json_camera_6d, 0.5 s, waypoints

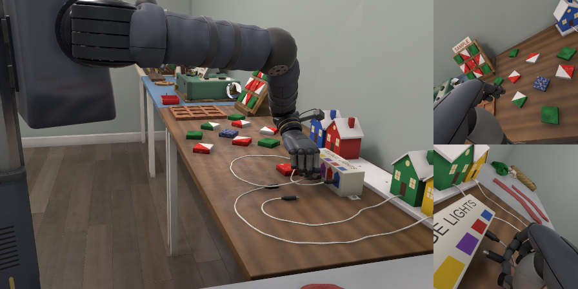R 234 94 997, 7 100 4, 24 2 -97, 0, tips 16 37 106, 19 51 108, 7 45 63, -10 42 56, -22 42 51. L -134 -273 1370, -2 95 30, -83 15 -53, 96, tips 15 12 123, 21 -106 124, 4 -106 125, -13 -107 122, -28 -104 102. Camera 412, 2 -95 -30
{"right": {"position": [0.234, 0.094, 0.997], "rotation": [0.968, -0.075, 0.241, 0.243, 0.024, -0.970], "gripper": 0.000, "thumb": [0.016, 0.037, 0.106], "index": [0.019, 0.051, 0.108], "middle": [0.007, 0.045, 0.063], "ring": [-0.010, 0.042, 0.056], "little": [-0.022, 0.042, 0.051]}, "left": {"position": [-0.134, -0.273, 1.370], "rotation": [0.552, 0.262, -0.792, -0.834, 0.149, -0.532], "gripper": 0.096, "thumb": [0.015, 0.012, 0.123], "index": [0.021, -0.106, 0.124], "middle": [0.004, -0.106, 0.125], "ring": [-0.013, -0.107, 0.122], "little": [-0.028, -0.104, 0.102]}}

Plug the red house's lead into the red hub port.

{"right": {"position": [0.248, 0.094, 0.997], "rotation": [0.968, -0.076, 0.240, 0.243, 0.025, -0.970], "gripper": 0.000, "thumb": [0.021, 0.058, 0.092], "index": [0.024, 0.032, 0.093], "middle": [0.007, 0.045, 0.063], "ring": [-0.011, 0.042, 0.056], "little": [-0.022, 0.042, 0.051]}, "left": {"position": [-0.134, -0.273, 1.370], "rotation": [0.552, 0.262, -0.791, -0.833, 0.150, -0.532], "gripper": 0.096, "thumb": [0.015, 0.012, 0.123], "index": [0.021, -0.106, 0.124], "middle": [0.004, -0.106, 0.125], "ring": [-0.013, -0.107, 0.122], "little": [-0.028, -0.104, 0.102]}}
